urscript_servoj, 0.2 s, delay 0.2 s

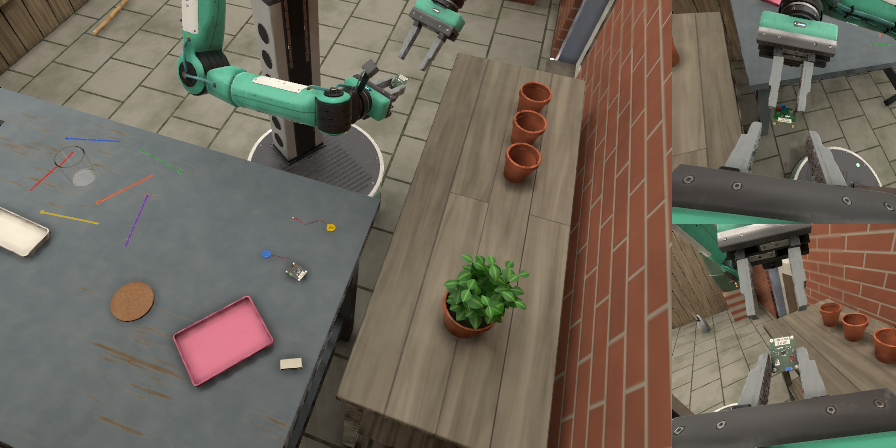R joints 10 22 -19 100 -83 82 -75, 464 -71 201, -17 95 -27, 98 18 -1, 29. L joints 23 25 -41 121 -125 76 -22, 454 -7 239, 12 -69 -71, -98 -17 0, 50. Torso joints 823. Camera 1060 -678 902, -44 33 -84, 59 80 0
servoj([0.1823, 0.3910, -0.3350, 1.7419, -1.4426, 1.4354, -1.3089]) # right
rq_move(188) # right
servoj([0.4006, 0.4332, -0.7217, 2.1161, -2.1730, 1.3316, -0.3862]) # left
rq_move(139) # left
set_torso([0.823])

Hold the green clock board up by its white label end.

rq_move(207) # right
servoj([0.3954, 0.3869, -0.7663, 2.0578, -2.2257, 1.2949, -0.3989]) # left
